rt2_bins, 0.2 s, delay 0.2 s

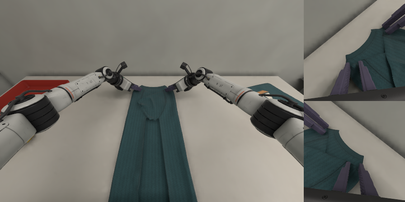R 747 -106 821, 50 50 -71, 71 -71 0, 24. L 752 90 821, 50 -50 -71, -71 -70 0, 24. Base. Head 0 45. Camera 150 0 1306, 71 0 -71, 0 -100 0

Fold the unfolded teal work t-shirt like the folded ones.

0 127 129 128 128 127 128 230 127 127 128 128 129 128 230 128 128 128 128 128
